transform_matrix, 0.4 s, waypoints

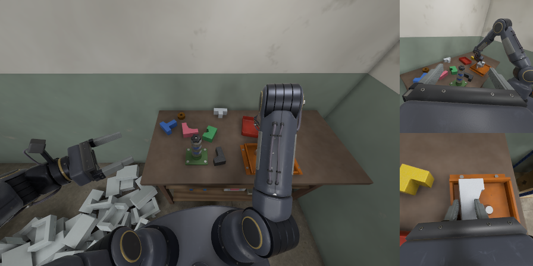R 410 -510 40, -26 -54 -80, -97 18 19, 37. L 317 175 348, 45 -88 -13, -88 -46 10, 110. Camera 47 -13 700, 62 -10 -77, -17 -99 0
right matrix: -0.046 -0.965 -0.258 0.410 -0.823 0.183 -0.538 -0.510 0.567 0.187 -0.802 0.040; gripper: 0.037
left matrix: 0.147 -0.881 0.449 0.317 -0.066 -0.461 -0.885 0.175 0.987 0.101 -0.126 0.348; gripper: 0.110

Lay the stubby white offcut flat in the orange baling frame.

right matrix: -0.120 -0.985 -0.124 0.410 -0.788 0.171 -0.592 -0.509 0.604 0.026 -0.797 0.046; gripper: 0.038
left matrix: 0.147 -0.882 0.449 0.317 -0.066 -0.461 -0.885 0.175 0.987 0.100 -0.125 0.348
